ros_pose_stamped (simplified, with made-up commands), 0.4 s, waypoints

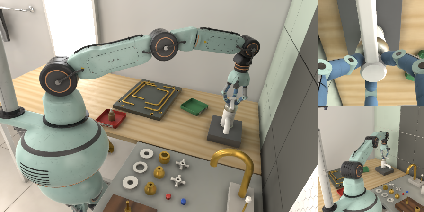R 332 -619 183, 0 0 -100, 60 80 0, 28, tips 0 -19 146, 21 12 146, -19 11 146. Base. Camera -609 -526 696, 81 22 -54, 29 -96 4
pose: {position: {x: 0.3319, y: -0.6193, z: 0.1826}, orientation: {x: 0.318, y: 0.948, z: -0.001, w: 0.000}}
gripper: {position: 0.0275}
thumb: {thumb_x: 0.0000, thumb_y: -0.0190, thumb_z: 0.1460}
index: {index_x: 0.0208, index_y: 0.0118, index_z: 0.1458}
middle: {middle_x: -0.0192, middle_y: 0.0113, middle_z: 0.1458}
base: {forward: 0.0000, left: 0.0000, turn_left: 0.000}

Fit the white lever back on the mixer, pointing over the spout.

pose: {position: {x: 0.3323, y: -0.6199, z: 0.1800}, orientation: {x: 0.317, y: 0.948, z: -0.002, w: 0.001}}
gripper: {position: 0.0134}
thumb: {thumb_x: 0.0000, thumb_y: -0.0150, thumb_z: 0.1440}
index: {index_x: 0.0160, index_y: 0.0087, index_z: 0.1437}
middle: {middle_x: -0.0141, middle_y: 0.0084, middle_z: 0.1437}
base: {forward: 0.0000, left: -0.0001, turn_left: 0.000}
